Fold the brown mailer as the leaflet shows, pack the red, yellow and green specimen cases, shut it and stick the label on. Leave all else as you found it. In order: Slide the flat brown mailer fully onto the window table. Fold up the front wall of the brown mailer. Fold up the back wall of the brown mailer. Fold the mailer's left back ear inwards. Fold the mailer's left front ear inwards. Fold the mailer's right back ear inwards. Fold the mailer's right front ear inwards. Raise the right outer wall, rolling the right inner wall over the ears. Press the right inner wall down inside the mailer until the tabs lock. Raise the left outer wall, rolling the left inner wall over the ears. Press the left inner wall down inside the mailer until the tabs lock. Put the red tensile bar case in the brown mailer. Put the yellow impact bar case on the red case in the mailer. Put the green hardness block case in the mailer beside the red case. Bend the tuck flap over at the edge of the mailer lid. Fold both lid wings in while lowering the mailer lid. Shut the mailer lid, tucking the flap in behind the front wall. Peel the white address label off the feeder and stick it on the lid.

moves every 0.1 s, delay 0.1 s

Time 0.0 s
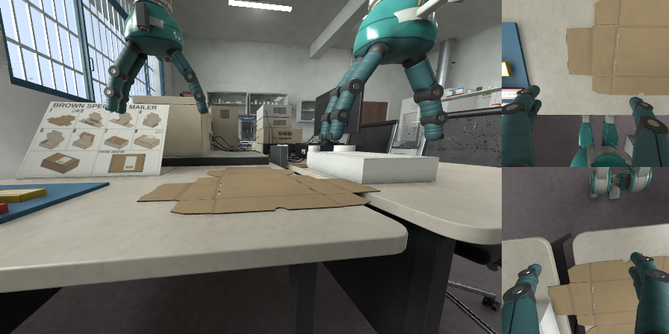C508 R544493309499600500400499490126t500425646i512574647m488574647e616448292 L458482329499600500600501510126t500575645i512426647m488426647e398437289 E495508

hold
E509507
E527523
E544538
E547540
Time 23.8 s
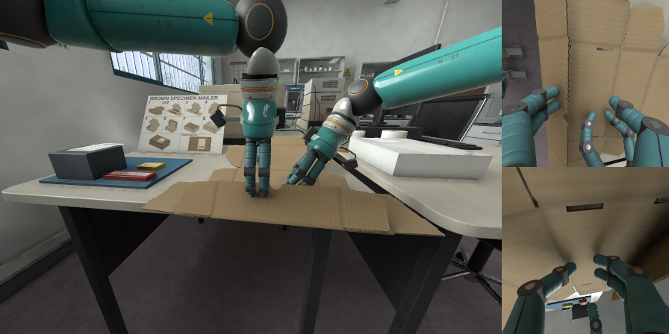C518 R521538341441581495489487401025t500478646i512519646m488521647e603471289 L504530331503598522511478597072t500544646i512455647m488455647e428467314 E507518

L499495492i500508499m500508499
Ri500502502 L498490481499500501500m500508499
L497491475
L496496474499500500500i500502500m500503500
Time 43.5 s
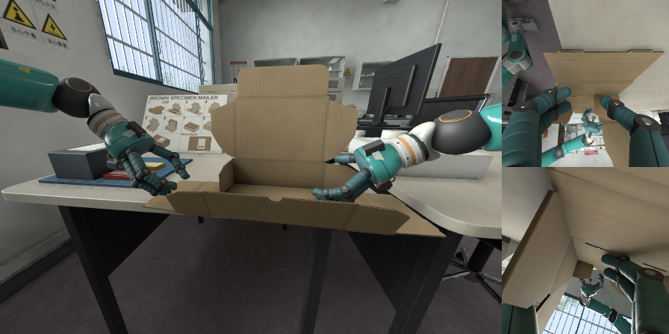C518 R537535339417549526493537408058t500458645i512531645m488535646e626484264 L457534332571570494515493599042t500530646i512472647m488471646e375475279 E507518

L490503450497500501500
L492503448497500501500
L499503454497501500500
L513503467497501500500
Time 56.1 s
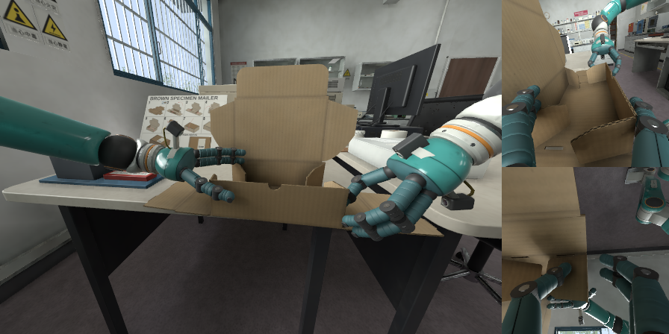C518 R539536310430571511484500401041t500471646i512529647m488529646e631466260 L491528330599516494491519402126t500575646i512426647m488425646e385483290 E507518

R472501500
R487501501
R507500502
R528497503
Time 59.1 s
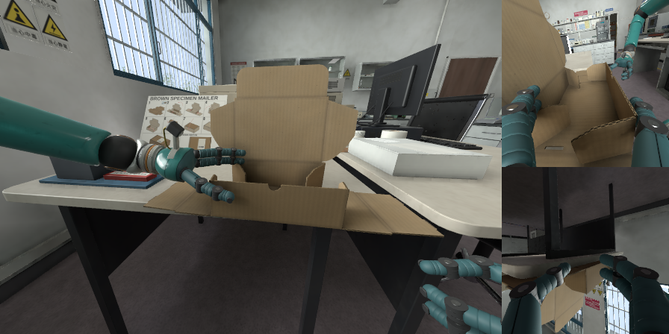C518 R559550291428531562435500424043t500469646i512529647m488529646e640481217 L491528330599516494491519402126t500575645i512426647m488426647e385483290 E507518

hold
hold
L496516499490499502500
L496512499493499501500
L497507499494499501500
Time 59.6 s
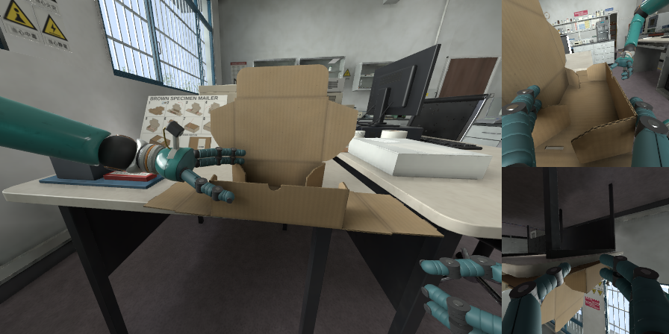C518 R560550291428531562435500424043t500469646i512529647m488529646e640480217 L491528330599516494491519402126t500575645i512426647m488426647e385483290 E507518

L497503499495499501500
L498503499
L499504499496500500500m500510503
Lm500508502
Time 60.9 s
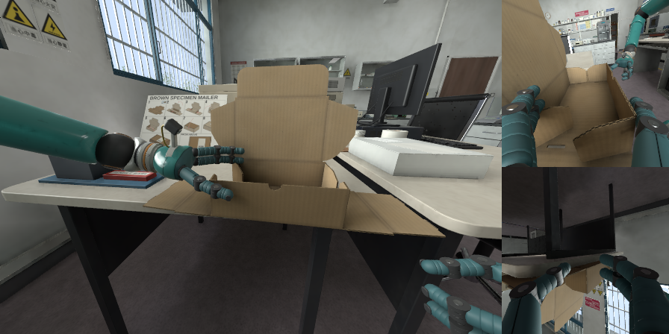C518 R560550291428531562435500424043t500469646i512529647m488529646e640480216 L490527330599515495492519402126t500575645i512426647m488430648e384482289 E507518

Lm500500501
Lt500499500m500501500
L499503500
hold
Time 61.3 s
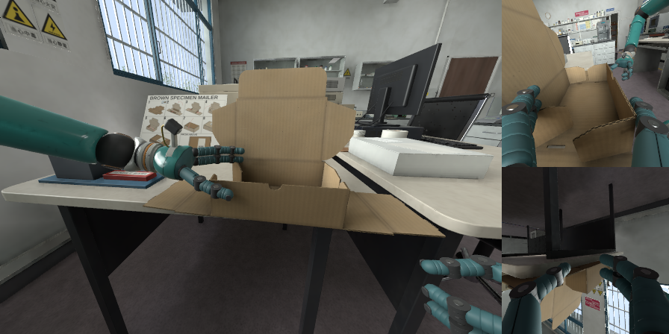C518 R560550291428531562435500424043t500469646i512529647m488529646e640480216 L490527330599515495492519402126t500575645i512426647m488426647e384482289 E507518

hold
hold
L499505498
L499507496497500501500
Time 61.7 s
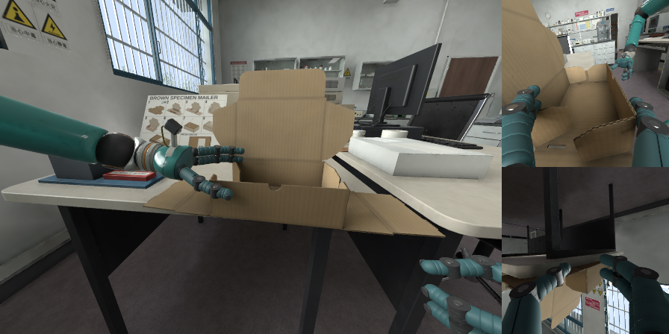C518 R560550291428531562435500424043t500469646i512529647m488529646e640480216 L490527330599515494492519402126t500575645i512426647m488426646e384482289 E507518

L499510496495500501500
L499513497494500501500t500501500m500504502
L498516498492499502500
L497519499491499502500m500505502
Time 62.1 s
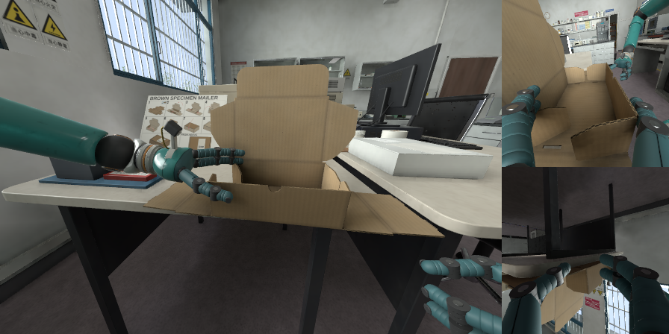C518 R560550291428531562435500424043t500469646i512529647m488529646e640480217 L491528329599515494491518402126t500575645i512426647m488425646e385483289 E507518

L497520499491499502500m500507503
Lt500499501
Lt500498501m500509504
Lm500511505
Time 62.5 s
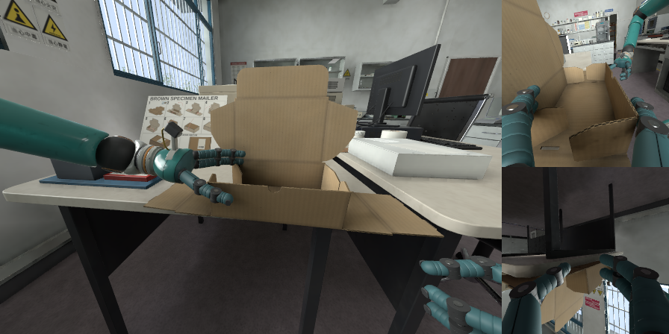C518 R560550291428531562435500424043t500469646i512529647m488529646e640480217 L491528329599515493491518402126t500576645i512426647m488422645e385483290 E507518

R501500504 Lm500512505
R502500513 Lm500513505
R504501523 Lm500514505
R505501528 Lm500514505
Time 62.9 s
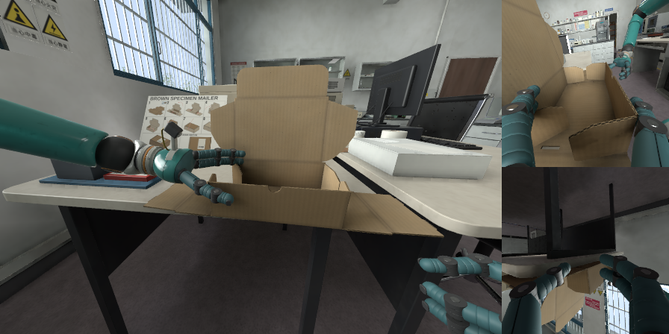C518 R560550292428531562435500424043t500469646i512529647m488529646e640481218 L491528329599516494491519402126t500575646i512426647m488421645e385483290 E507518

R505499527 Lm500515505
R503487518502500498500
R501475510506498496500 Lm500515505
R500472508512495493500
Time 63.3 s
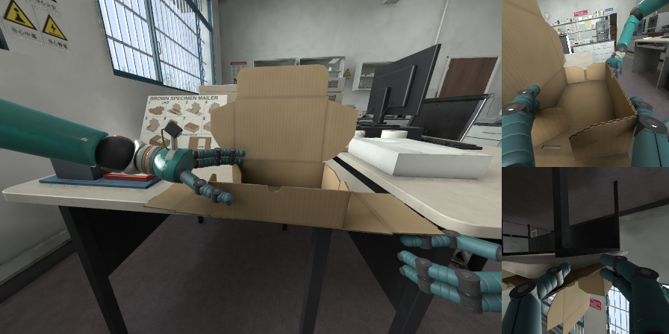C518 R561548303428530562435501424043t500469646i512529647m488529646e640481223 L491528329599516494491519402126t500575646i512426647m488424645e384483290 E507518

R499474510518492489500 Lm500515506
R498480511521488487500 Lm500516506
R497485511522486485500 L497519499m500518507
R497489511522486485500 Lm500521508
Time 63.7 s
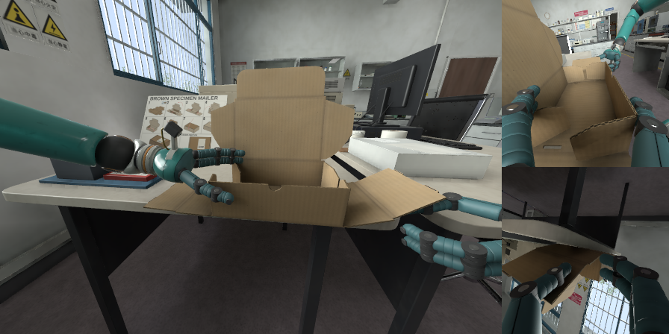C518 R561536306425526561447530421041t500471645i512529647m488529646e641475224 L491528329599516494491520402126t500575646i512426647m488421644e384483290 E507518

R497492510522485485500 Lm500522508
R497494510522484485500 Lm500520507
R497494511521484486500 Lt500499500m500520506
R496493511521483487500t500498500e498497516
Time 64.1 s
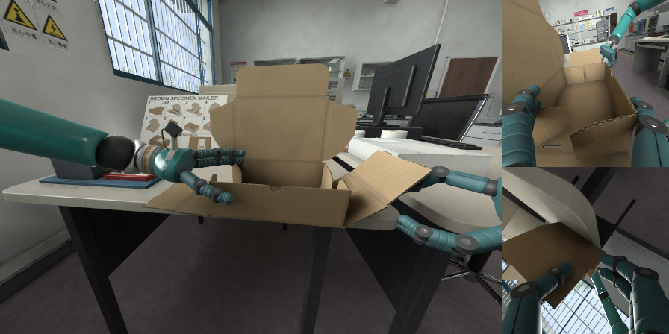C518 R560532309419525553471562427041t500471645i512529647m488529646e640474228 L491528329599516494491520402126t500575646i512426647m488424646e384483290 E507518

R495493511521482487500
R494494513522482488500t500497501 Lm500519505
R492495513521483489500
R487493513520484489500
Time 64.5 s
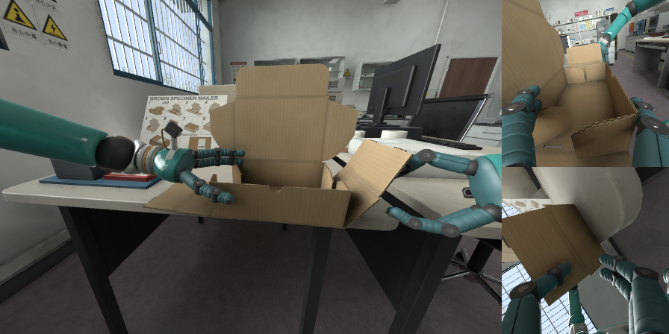C518 R557528314411526538507588453041t500471645i512529647m488529646e639474235 L491528329599515495491520402126t500575645i512426647m488426647e384483289 E507518

R481492513519486487500
R477492512518487486500
R475492512517488486500 Lm500517505
R476492511515489486500t500499500
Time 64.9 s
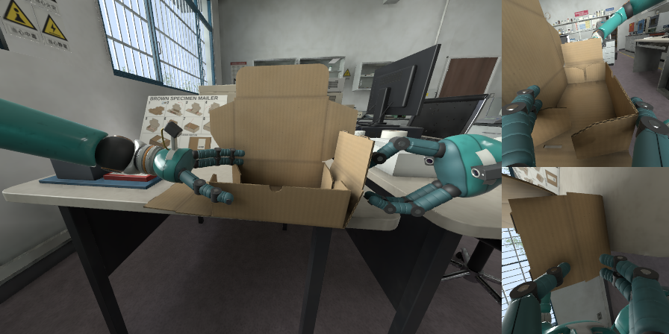C518 R550525318410534526531594486043t500469646i512529647m488529646e637475244 L491528329599516495492519402126t500575645i512426647m488427647e384483289 E507518

R479494511513491484500t500499500 Lt500500501
R484498510507497480500
R489502510502503477500 Lm500516505
R493504511500505476500e486460527 Lt500499500
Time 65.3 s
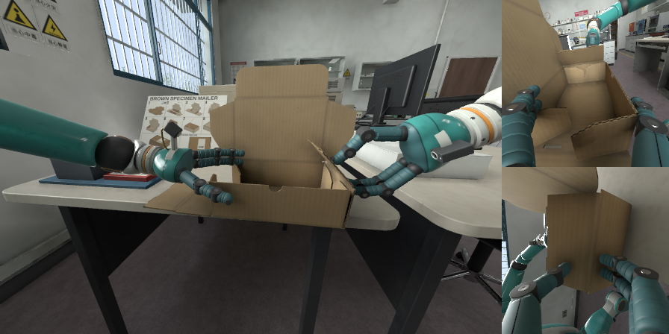C518 R541523322417552523554584508042t500470645i512529647m488529646e634469253 L490528329599516495491519402126t500576645i512426647m488427647e384483289 E507518

R495505511499506476500e483464528
R495507511499507475500 Lt500499500
R496508511500507475500t500501500 Lt500499500
R498511510500507477500t500502500 Lm500516506
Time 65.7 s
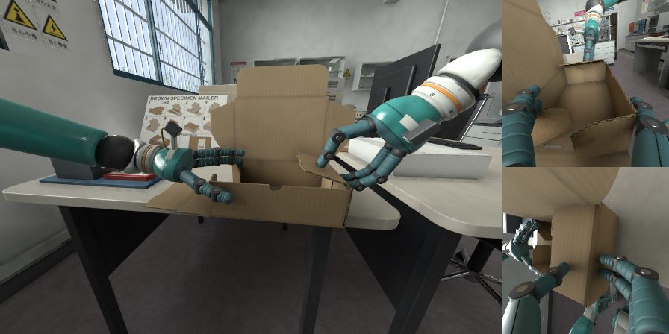C518 R538524325443577529581559503044t500468646i512529647m488529646e627454265 L491528329599516494491519402126t500575645i512426647m488426646e384483290 E507518

R499513509499508478500
R499516508498508479500t500503500
R500517507498507479500t500503500e468496532
R501520507497507479500t500503499
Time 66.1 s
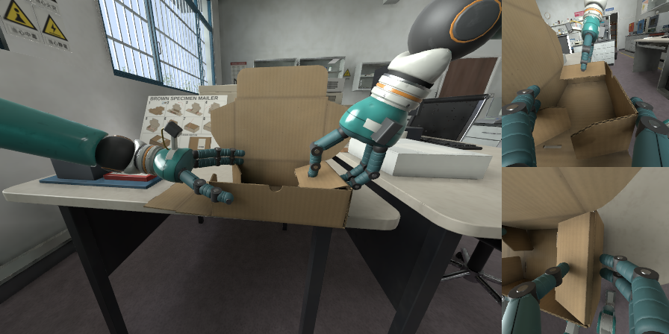C518 R537528329473590533595530495044t500468646i512529647m488529646e616451277 L491528329599516494491519402126t500575645i512426647m488425646e385483290 E507518

R501522506497507480500t500503499
R501518504497505487500 Lm500518505
Rt500502500 Lm500519505
hold
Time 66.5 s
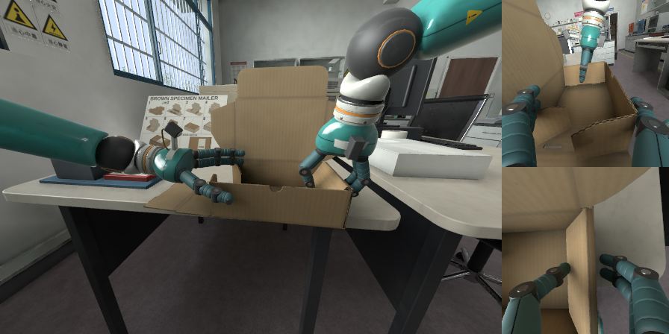C518 R538536330500595532599505486042t500470645i512529647m488529646e603451288 L491528329599515494491520402126t500575645i512426647m488425647e385483289 E507518

hold
hold
Lt500499501
hold
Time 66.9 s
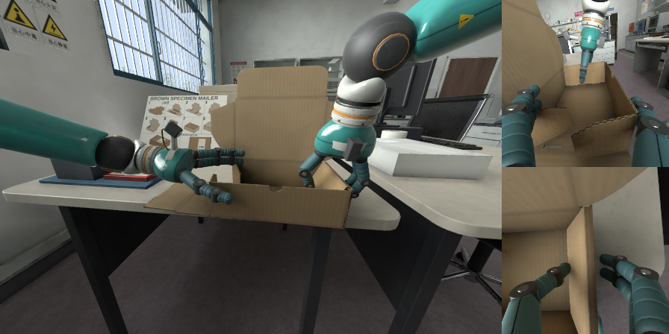C518 R538536330501595531599504486042t500470645i512529647m488529646e603452288 L491528329599515494491520402126t500575645i512426647m488426646e385483289 E507518

Rt500500501i500495500m500495500 Lt500498501
R502502502t500499500
R504502502i500495500
R504502502i500495500m500495500 Lm500517506
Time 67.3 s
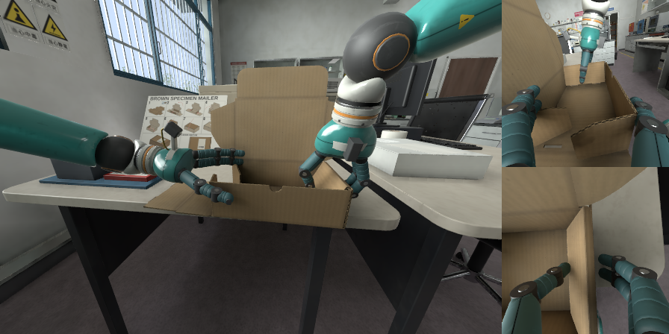C518 R538536330501595531599504485039t500470646i512526647m488526646e603452288 L491528329599516494491520402126t500574646i512426647m488426646e385483289 E507518

R504502502i500495500m500495500
R504502502t500501500i500495500
R504501502500500501500t500501500i500495500m500495500
R504500502501498506500t500501500i500495500m500495500
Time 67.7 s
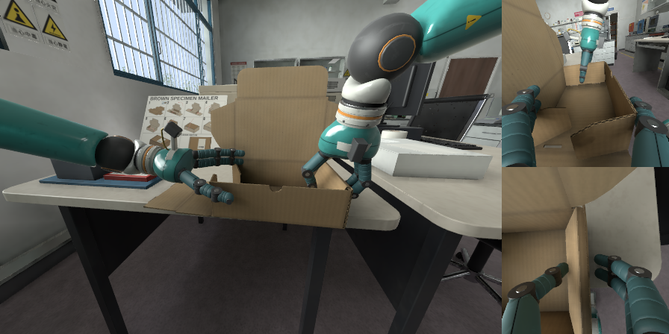C518 R540536330501595531599504486036t500467646i512520647m488521646e604452288 L491528329599516494491520402126t500574646i512426647m488425646e385483290 E507518

R503500502502496510500t500501500i500495500
R503500501502496512500t500501500i500495500m500495500 Lm500519506
R503500501501496512500i500495500m500495500
R503500501501496512500i500495500m500495500
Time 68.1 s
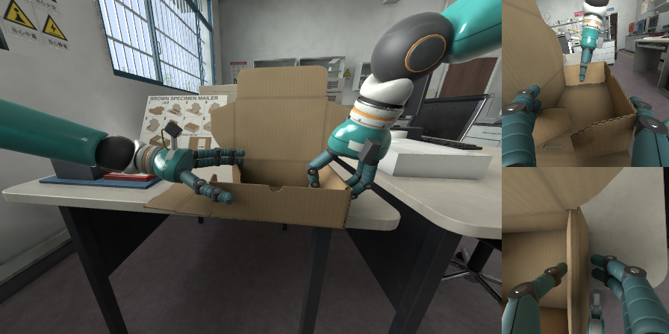C518 R541536330488593533598517490033t500465646i512515647m488516646e611453282 L491528329599515494491520402126t500574646i512426647m488425646e385483289 E507518

R502500501502496512500t500501499i500495500m500495500 Lm500519505
R502500500502496512500i500495500m500495500
R502500501501497511500i500495500m500495500 Lt500499500
Rt500501500i500494500m500495500 Lt500499500
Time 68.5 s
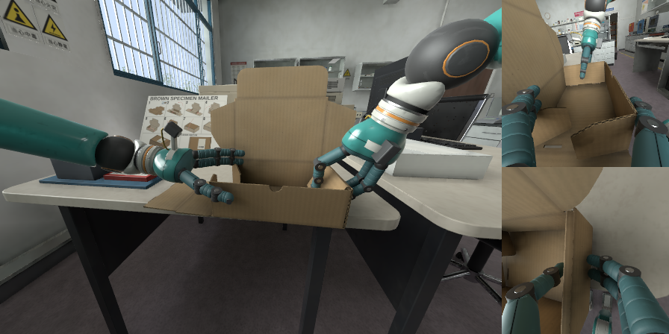C518 R541535330470589534594534496029t500464646i512510647m488510647e619455275 L491528329599515494491520402126t500574646i512426647m488426647e385483289 E507518

Rt500503500i500497499m500498499 Lt500500499
Rt500518496i500488494m500489495 Lt500501500
Rt500532490i500479488m500480489 Lt500500501
Rt500536486i500475485m500476486 Lt500499501
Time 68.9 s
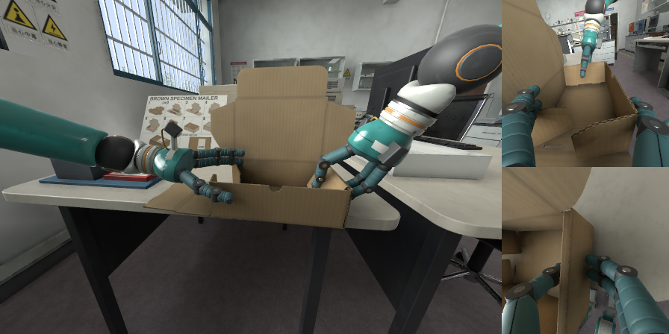C518 R542535330465587534592538498025t500465646i512507647m488508646e621456273 L491528329599516494491520402126t500574645i512426647m488427646e385483289 E507518

Rt500525489i500476485m500478486 Lm500517506
R498499501501499501500t500523490i500473485m500474486
hold
R497497502e498495501
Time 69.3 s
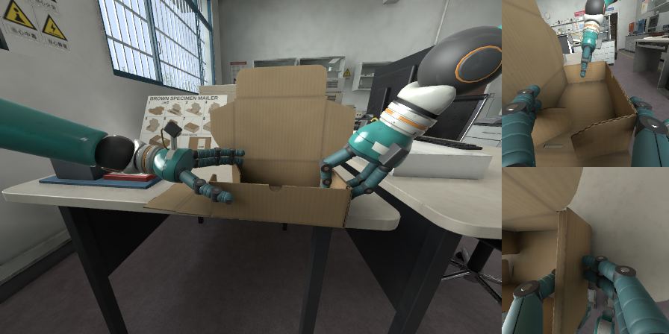C518 R542536330465587534593538498007t500479642i512502645m488503644e621456273 L490528329599516494491520402126t500574646i512426647m488426646e384483289 E507518

R497494502e500494499
R496493502
R496493502
Lm500519506
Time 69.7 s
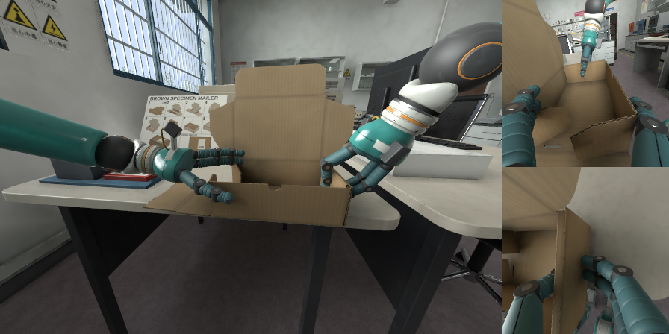C518 R543535330466588534593537497006t500478643i512501646m488501645e620454273 L490528329599516494491520402126t500574646i512426647m488425646e384483289 E507518

R497496502
Lm500520506
hold
hold
R496500502499501498500
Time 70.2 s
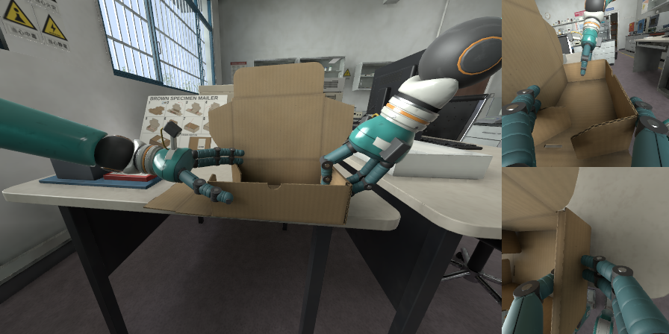C518 R543534330467588534593536497007t500478643i512501646m488501645e620454273 L490528329599516495492520402126t500574646i512426647m488425646e384483289 E507518

R495503502498503491500
R494505502498504488500
R494506503498505486500
R495504503499503490500t500522490i500474483m500475484
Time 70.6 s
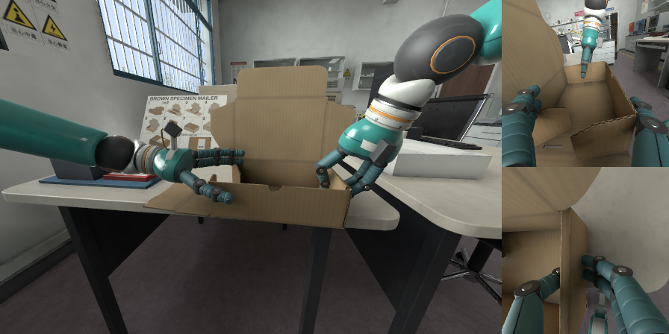C518 R542536330483593533597521491004t500480643i512501646m488501645e615454278 L490528329599516495492520402126t500574646i512426647m488426647e384483289 E507518

Lm500520505
hold
hold
hold
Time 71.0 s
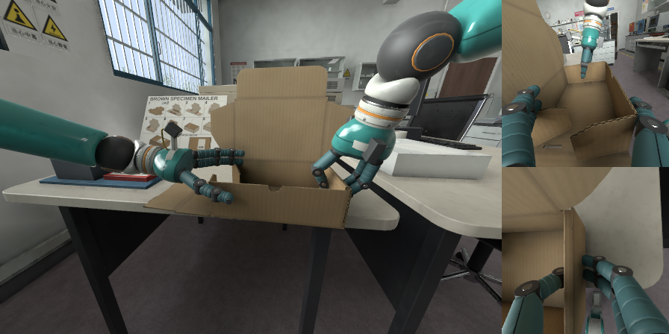C518 R542536330489594533598515489004t500480642i512501646m488501645e611453282 L490528330599516495492519402126t500574646i512426647m488426646e384483290 E507518

hold
L495507496
Rt500520491i500473482 L492493493m500518506
L491477491t500501500
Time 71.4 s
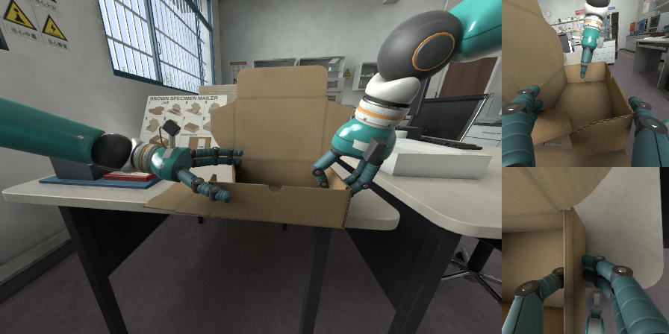C518 R542536330489594533598515490004t500480642i512501646m488501645e611453282 L489527328598517495492517402126t500574646i512426647m488432648e384482289 E507518

L491464492m500508503
L495474495m500490497
Rt500522491i500475483 L498492498m500484495
L500500500m500484495
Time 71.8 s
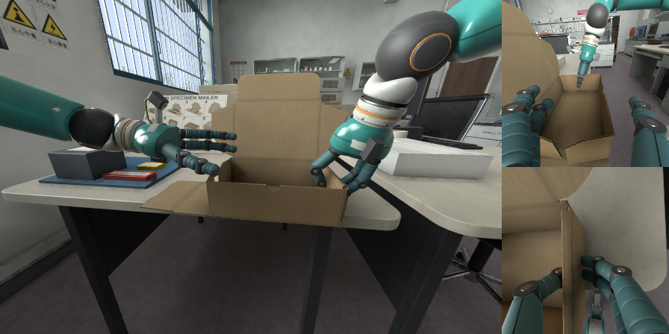C518 R541536330489594533598515490004t500479642i512499645m488500645e611453282 L486516326598517494492510401125t500575646i512426647m488439651e379473285 E507518

hold
hold
L501496502520506502500t500496500i500504500m500503500
L503490503541513505500t500488500i500512500m500511500
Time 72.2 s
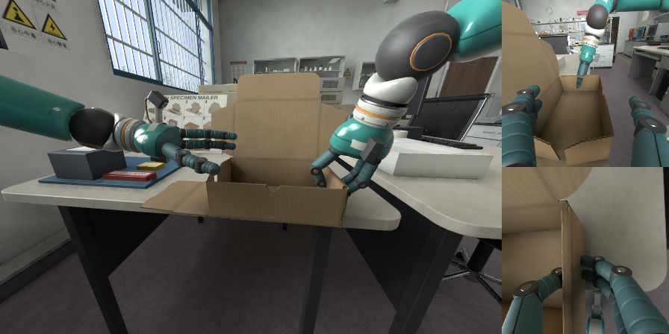C518 R541536330489594533598515490004t500479642i512499645m488500645e611453282 L486516325598517493490513401126t500575646i512426647m488427647e379473285 E507518

L504488504549515506500
L504488504549515506500t500491499i500511499m500510499
L504488504549514506500t500493499i500510499m500510499
L504488503549514506500t500494500i500511500m500510500
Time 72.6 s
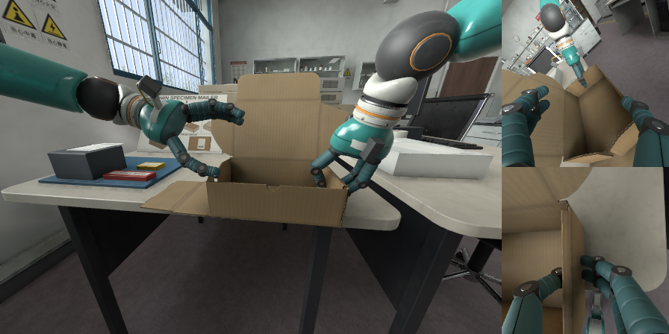C518 R541536330489594533598516490004t500479642i512499645m488500645e611453282 L488511327594533490467573440105t500562646i512440647m488440647e380469287 E507518

L504490503548516506500t500494500i500512500m500511500
L505491503547518506500t500494500i500513500m500512500
L507492503546519506500t500493500i500512500m500511500
L508493503545521506500t500492500i500512500m500511500
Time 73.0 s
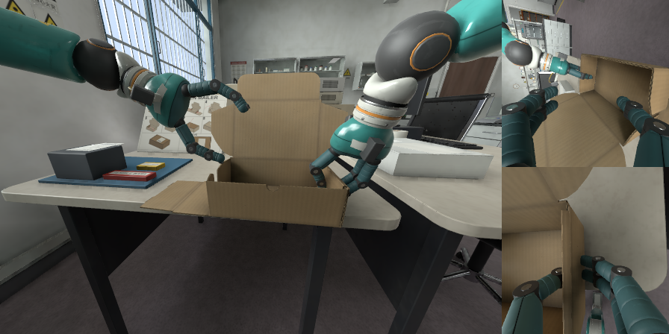C518 R541536330489594533598516490004t500479642i512499645m488500645e611453282 L490507328589546495455589504087t500556646i512452647m488451647e380464287 E507518

L509495504544524506500t500492500i500512500m500512500
L510497503544526507500t500491500i500505500m500511500
L511498503542526509500t500491500i500505500m500505500
L513499503541527510500t500491500m500504500e513495513
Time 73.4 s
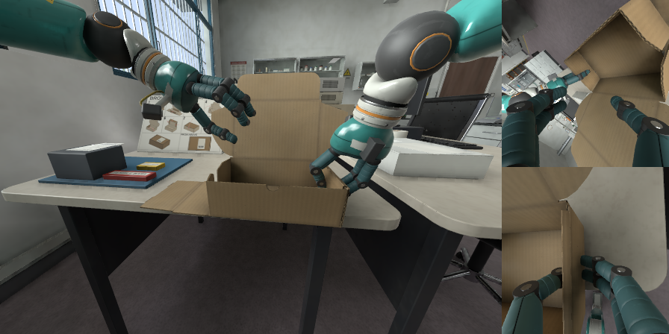C518 R541536330489594533598515490004t500479642i512499645m488500645e611453282 L494505330582557500465550579062t500545646i512465647m488466647e383463290 E507518

Re497499502 L513500503541528510500t500490500e514496513
L513500503541529510500t500493499i500507499m500508499e512496511
L513499503541529509500t500497500i500501500m500501500e512495510
Rt500521492i500475482m500476483 L511500503538526509500t500492498i500506499m500505499
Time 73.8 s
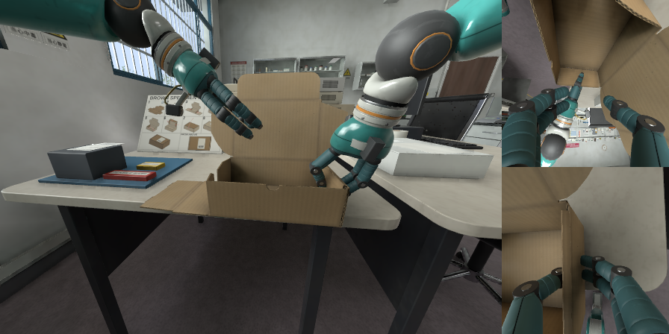C518 R541536330489594533598516490004t500479642i512499645m488500645e611452282 L499505332573568506503488599048t500535646i512470646m488470647e389462295 E507518

L507500502524516506500t500499500i500498500m500497500
hold
hold
hold
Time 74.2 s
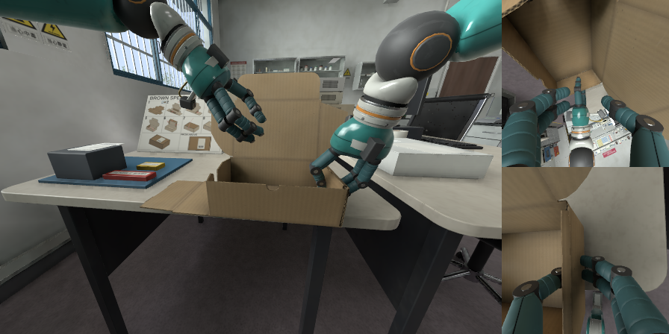C518 R541536330489594533598516490004t500479642i512499645m488499645e611452282 L502505333570570512524461589046t500533645i512469646m488469646e392461298 E507518

hold
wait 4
L514519499
L528537500
L532542501
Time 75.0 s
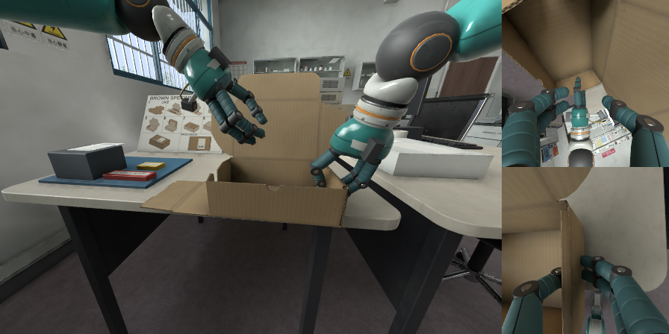C518 R541536330489594533598516490004t500478643i512499645m488499644e611452282 L504508333570570512524462589048t500533645i512469646m488468646e394462299 E507518

L529540502
L526538503
L525535503
L527526501
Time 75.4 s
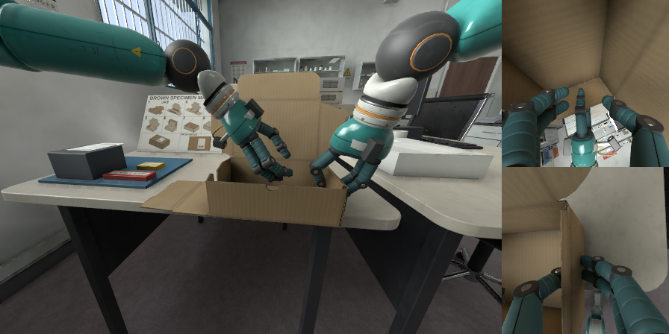C518 R541536330489594533598516490004t500478643i512499645m488499644e611452282 L517526333570570511524462589048t500533645i512468646m488468646e405473306 E507518

L528516498e526510509
L525511498
L520509499501500500500
L515510498
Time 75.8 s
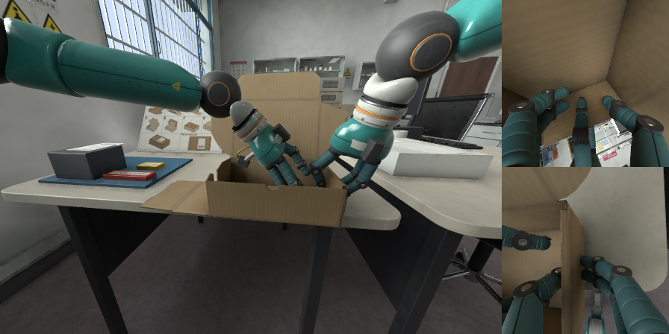C518 R541536330489594533598516490004t500478643i512499645m488499644e611452282 L528533333570570511524462589048t500533645i512468646m488468646e417479310 E507518

L510509499
L505506499i500499501
hold
Li500496502
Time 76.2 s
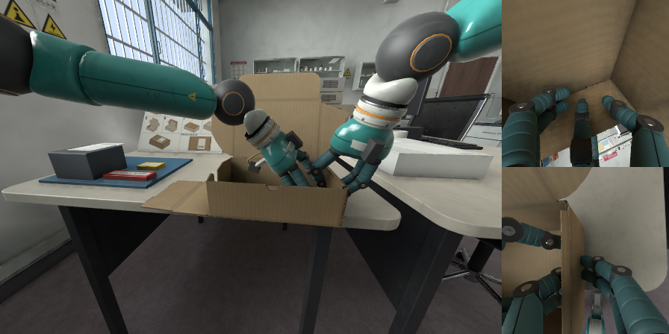C518 R541536330489594533598515490004t500478643i512499645m488499644e611452282 L534536333570570512524461589047t500533645i512470645m488468646e421482311 E507518

Lt500499500
Rt500517495i500481488m500482489 Li500495502m500499501
Rt500506499i500493497m500493497 Li500494502
Rt500499500i500501500m500501500
Rt500498500i500502500m500502500 Li500493503m500498501
Rt500497500i500503500m500503500 Li500492503
Rt500496500i500504500m500504500
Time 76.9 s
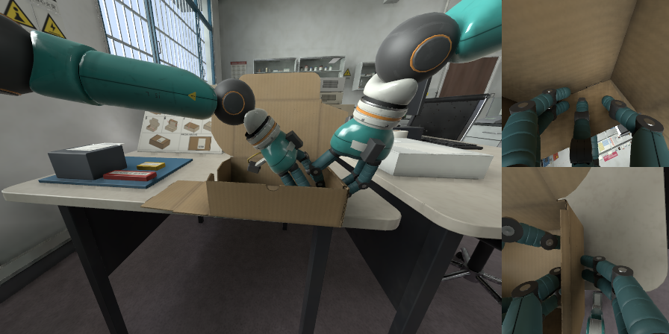C518 R541536330489594533598515490008t500476643i512501645m488501645e611452282 L534536333570570511524461589046t500533645i512471646m488469647e421482311 E507518

Rt500493501i500516501m500516501 Li500491503
Rt500495502i500522501m500521501
Rt500499502i500516501m500516502 Li500490502
Rt500503501m500508501
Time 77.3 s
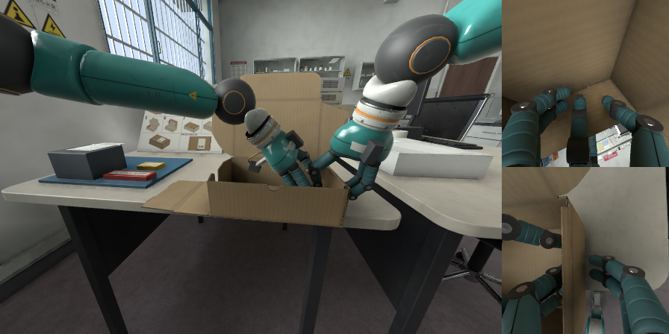C518 R541537330489594533598515490030t500470645i512517646m488517646e611452282 L534536333570570512524461589047t500533645i512471647m488468647e421481311 E507518

Rt500505500 L501506500i500489502
Rt500506500
Rt500505500 Li500488502m500499500
hold
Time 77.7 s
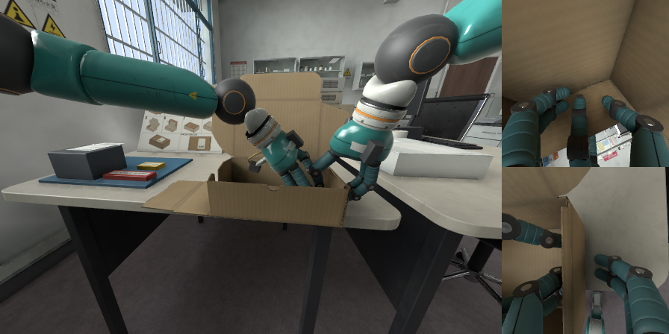C518 R541537330489594533598515490029t500475645i512521646m488521646e611452282 L534536333570570512524461589047t500533645i512470646m488468647e421481311 E507518

hold
Li500487502
R500498501
R497482504500498502500
R495465506500496506500 Li500486502
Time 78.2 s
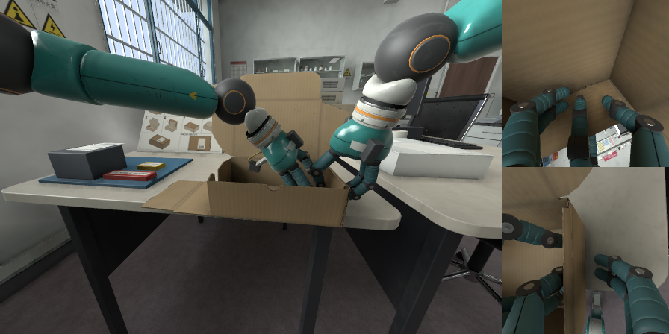C518 R541535330488594532598516490027t500478645i512521646m488521646e611452282 L534536333570570512524461589047t500533645i512470646m488467647e421481311 E507518

R493457502498495513500
R492458496497494518500 Lm500501499
R490473496498494520500
R489490498500495519500 Li500485501
